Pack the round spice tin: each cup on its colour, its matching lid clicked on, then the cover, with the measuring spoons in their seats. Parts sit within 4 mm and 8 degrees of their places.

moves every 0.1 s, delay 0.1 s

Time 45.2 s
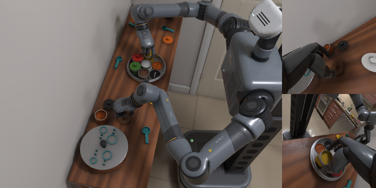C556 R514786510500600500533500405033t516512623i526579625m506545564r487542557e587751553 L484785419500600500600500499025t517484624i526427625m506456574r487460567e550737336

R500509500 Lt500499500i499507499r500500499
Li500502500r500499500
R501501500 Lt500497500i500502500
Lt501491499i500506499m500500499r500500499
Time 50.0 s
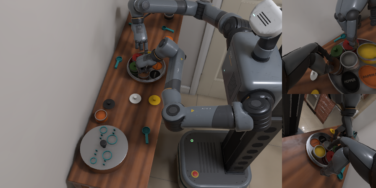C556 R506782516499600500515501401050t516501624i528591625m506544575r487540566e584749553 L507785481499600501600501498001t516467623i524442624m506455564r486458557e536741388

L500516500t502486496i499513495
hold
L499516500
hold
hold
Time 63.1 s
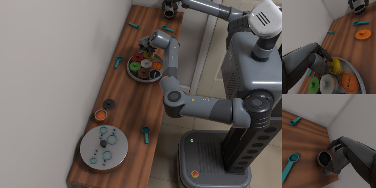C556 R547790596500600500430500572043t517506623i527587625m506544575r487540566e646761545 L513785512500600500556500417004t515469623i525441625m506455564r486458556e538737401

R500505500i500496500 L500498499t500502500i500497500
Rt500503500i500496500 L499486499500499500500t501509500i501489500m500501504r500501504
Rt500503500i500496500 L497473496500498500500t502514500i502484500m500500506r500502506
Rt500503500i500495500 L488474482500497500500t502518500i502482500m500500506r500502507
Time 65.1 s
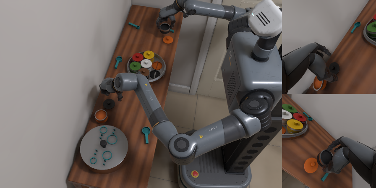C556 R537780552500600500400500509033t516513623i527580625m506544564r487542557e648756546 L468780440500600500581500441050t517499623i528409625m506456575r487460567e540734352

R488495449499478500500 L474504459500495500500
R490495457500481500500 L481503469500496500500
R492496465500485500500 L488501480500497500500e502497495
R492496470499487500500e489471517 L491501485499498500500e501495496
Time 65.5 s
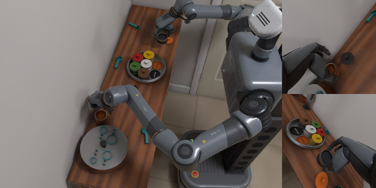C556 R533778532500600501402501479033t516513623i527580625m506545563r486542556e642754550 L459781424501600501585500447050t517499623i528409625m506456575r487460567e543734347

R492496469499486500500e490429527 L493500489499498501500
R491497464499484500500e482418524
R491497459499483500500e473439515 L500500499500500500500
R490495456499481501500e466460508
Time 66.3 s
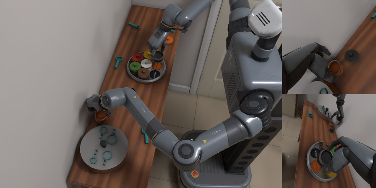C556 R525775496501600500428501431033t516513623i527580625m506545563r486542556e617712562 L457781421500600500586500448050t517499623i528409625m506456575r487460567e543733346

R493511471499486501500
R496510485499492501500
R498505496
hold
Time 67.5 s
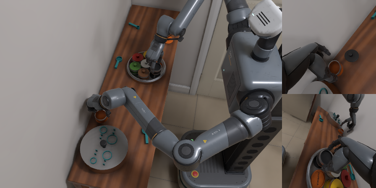C556 R523785487500600500441500419033t517513624i527580625m506545563r486542556e598691552 L457781421500600500586500448050t517499623i528409625m506456575r487460567e543733346

R500512499
R500509500
R500506500
hold
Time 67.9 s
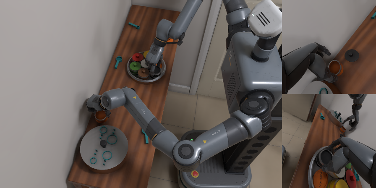C556 R522790487500600500441500419033t517513624i527580625m506545563r486542556e593688549 L457781421500600500586500448050t517499623i528409625m506456575r487460567e543733346

hold
hold
R501498500t501510499i499490499 L501506499t500494500i499506500
R500498500t500502500i500498500 L502513499
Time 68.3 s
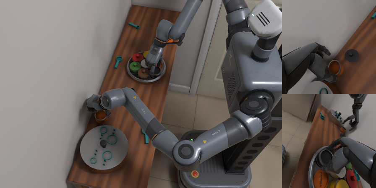C556 R522790487500600500441500419033t517513624i527580625m506545563r486542556e592688549 L456782421500600500586500448050t517499623i528409625m506456575r487460567e543733346

Rt500499500i500501500 L502516499t500494500i499506500
R500499500t500499500i500501500 L500515500t500495500i499506500
Rt500498500i500502500 L500511500t500495500i499506500
R500497500t500498500i500502500 L500506500i499505500
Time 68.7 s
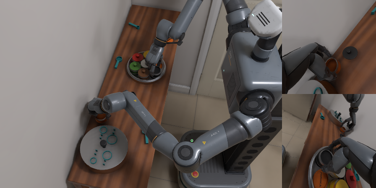C556 R522790487500600500441500419037t517511624i527582625m506545563r486542556e593688549 L457788420501600500586500449038t517491623i527418625m506456575r487460567e543736346

R500485500t501492500i501507500m500499503r500499503 Lt500496500i499505500
R501473502t500491500i501509500m500499507r500498506 Lt500501500i500501500
R504469513500497500500i501507500m500498507r500498507 Lt501495500i500506499m500500499r500500499
R508472525501494500500m500500507r500499506 Lt501489500i499511499m500500497r500500497
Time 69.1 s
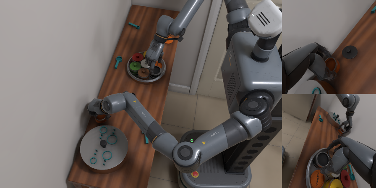C556 R522782488500600500442500419048t517503624i528590625m506544568r487541561e598691552 L457789420500600500586500449035t516490623i527421625m506456575r487460567e543736346

R512485537500493499500m500500505r500500504 Lt501484499i499515498
R515499545500493499500r500500503e539549515 Lm500500497r500500497
R515506547501493499500m500500502e533539507 Lt502483498i499516497m500500497r500500497
R515508548501493499500e528531502 L501497500m500500497r500500497
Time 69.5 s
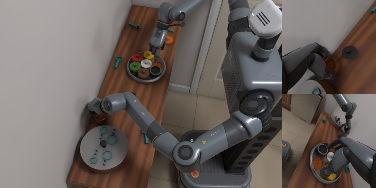C556 R528777504499600499451499413050t517501624i528592625m506544574r487540566e615711562 L457789421500600500586500448032t515488623i526423625m506456571r487460563e543736346

R515508547501493499500e525528500 L503485502500501500500m500500497r500500497
R516508548501493499500e522522498 L506472507500503500500i499516497m500500497r500500497e500491498
R516509548501493499500e517515497 L517472520500506500500e498489499
R516509548501493499500e513512497 L528481533500507500500m500500497r500499498e497493502
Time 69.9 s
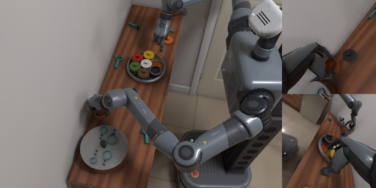C556 R534781524500600499460499408050t517501624i528592625m506544575r487540567e627724562 L459782423500600500584500446032t515488623i526422625m506456567r487460559e543734345

R515508548501493499500e510508498 L532486539500508500500e496495506
R515509546500493499500e506505498 L534491540501508500500e495498508
R512510537500494499500e504504499 L535494540500508500500m500499498r500499499
R509510527501496500500e500501500 L535494541500508500500
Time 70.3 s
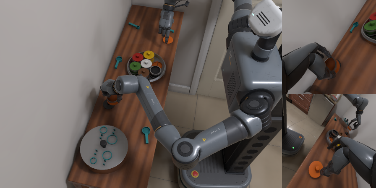C556 R541784543500600499470499405050t517501624i528592625m506544575r487540567e632729561 L473776440500600500577500436032t515488623i526423625m506456565r487459558e542732347

R505506515e500499500 L534494540500508499500
L534494540500509499500
L534492540501509500500
L535495540501508500500
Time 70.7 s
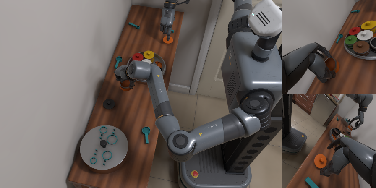C556 R543787549500600500473500404050t517501624i528592625m506544575r487540567e632730560 L488774458500600500568500427032t515488623i526422625m506455563r487458557e539732354

R500500500 L534494541500508500500
L534494541500508500500t504484498r500499499
L535494540501508500500
L535493540500509500500e494495531
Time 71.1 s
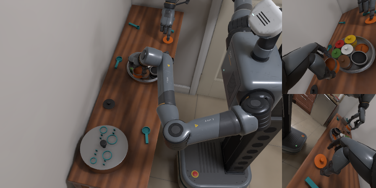C556 R543787549500600500473500404050t517501624i528592625m506544575r487540567e632729560 L504771475500600500559500419032t516488623i526422625m506455563r486457557e536732365

L534493540500509500500e495493532
L534494540501508500500
L534498540501508500500
L532504537500508500500
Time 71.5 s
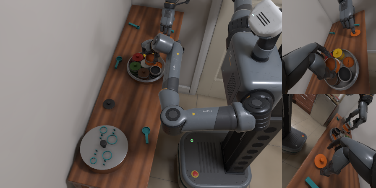C556 R543787549500600500472500404050t517501624i528592625m506544575r487540567e632730560 L519769493500600500548500412033t517488623i526422625m506455563r486457556e534731379

L521515524500506500500
L509523509500503500500
L501517501501501500500
L500506499
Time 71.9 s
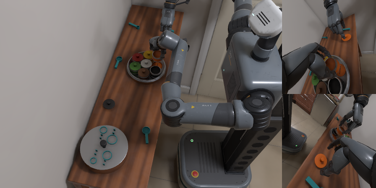C556 R543787549500600500472500404050t517501624i528592625m506544575r487540567e632730560 L527776502500600500541500409033t517488623i526422625m506455563r486457556e535733389

hold
hold
hold
hold
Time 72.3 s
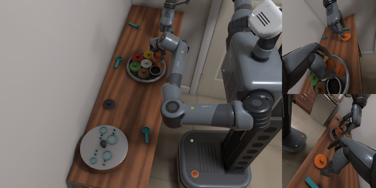C556 R543787549500600500472500404050t517501624i528592625m506544575r487540567e632730560 L526776502500600501541500409033t517488623i526422625m506455563r486457556e535734388

Rt500506500i500495500 L500505500498500503500
Rt500511500i499490500 L501511500497500506500
Rt500512500i499489500 L501515501498500505500
Rt500511500i499489500 L501518500
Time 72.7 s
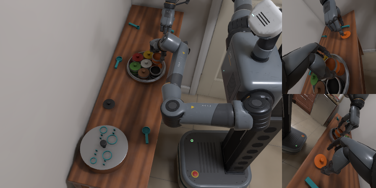C556 R543787549500600500472500404040t517508624i527585625m506544575r487540567e632730560 L526780502495600498541500409033t517488623i526422625m506455563r486457556e535735390

Rt500510500i499488500 L500518499
Rt500508500i499490500 L500515499e501504500
Rt500507500 L501512500
Rt500499500i500496499 L501509500
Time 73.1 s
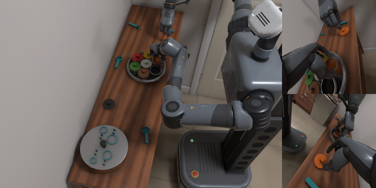C556 R543787549500600500472500404022t517519624i526571625m506544575r487540567e632730560 L526787502494600498541500409033t517488623i526422625m506455563r486457556e536737390

Rt500505499i499491498m500500498r500500498 L501505500
Rt500502500i500499500m500501500r500500501
Rt500505499i500497499m500500499r500501500
Rt500500501i501505501m500500501r500500501
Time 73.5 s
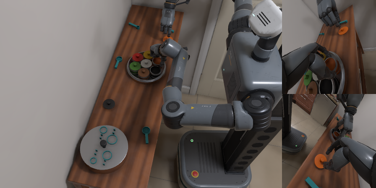C556 R543787549500600500472500404016t517523623i525566624m506544574r487540566e632730560 L527788502494600498541501409033t517488623i526423625m506455563r486457556e536738390

Lt501487499i499512498
Rt500499500 L499500499t501496500i500504500
Ri500501500 L499499499500501500500t500501500i500499500
Lt500501500i500499500
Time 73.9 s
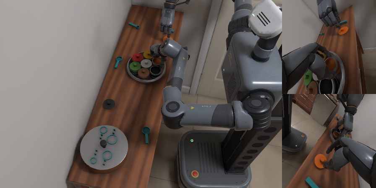C556 R543787549500600500472500404017t517523624i526570625m506544575r487540567e632730560 L527788502494600498541500409034t517489623i526422625m506455563r486457556e536738390

Lt500502500i500498500
L500499500t500502500i500498500
L500496500t500505500i500493500m500501502r500501502
L500483500500499500500m500501505r500501505
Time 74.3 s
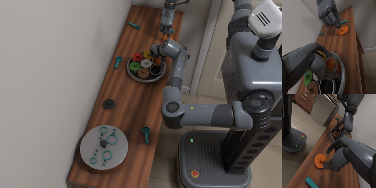C556 R543787549500600500472500404017t517523623i526570625m506544575r487540567e632730560 L526788502494600498540500409038t517492623i527420625m506455563r486457556e536738390

L498469498500498500500t500502500m500500506r500501505
L487468487500495500500m500500506r500501505
L474477474500492499500m500500506r500501505
L466490466500490499500m500501505r500501504
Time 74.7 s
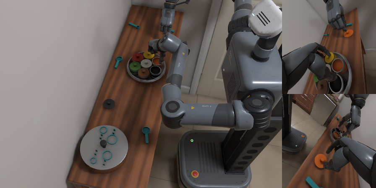C556 R543787549500600500472500404017t517523623i526570625m506544575r487540567e632730560 L523776498494600498545501411043t517495623i527414625m506456570r487459562e535734388

L462500462500489499500r500501503e500499468
L460505461501490499500e501500469
L460506462501490499500m500500501r500500501e503502470
L461507461500489499500r500500501e504502473
